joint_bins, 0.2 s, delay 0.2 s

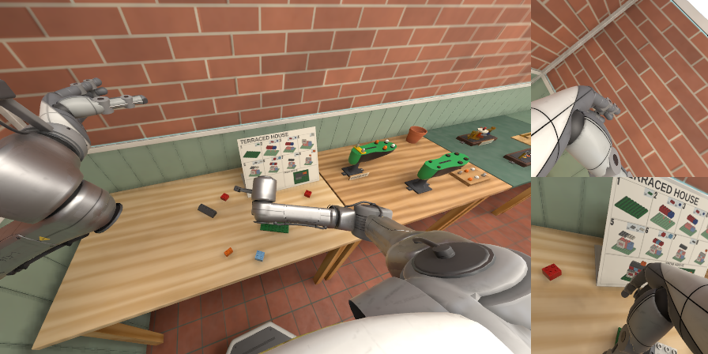R joints 31 38 -54 116 13 -92 103, 594 -161 105, 6 23 -97, 84 -54 -8, 59, tips 10 1 134, 15 104 135, 7 47 80, -11 43 71. L joints 52 48 -41 144 -4 -88 157, 590 115 599, 70 -71 2, -71 -70 -1, 104, tips 9 10 133, 25 -112 135, 6 -113 135, -11 -113 131. Torso joints 821. Camera 132 -30 724, 67 -26 -69, -36 -93 0

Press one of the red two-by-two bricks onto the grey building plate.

128 126 128 127 126 127 129 176 129 130 128 128 127 128 128 128 128 128 128 128 128 128 128 128 128 128 128 255 128 128 128 128 128 128 128 128 128 128 128 128 128
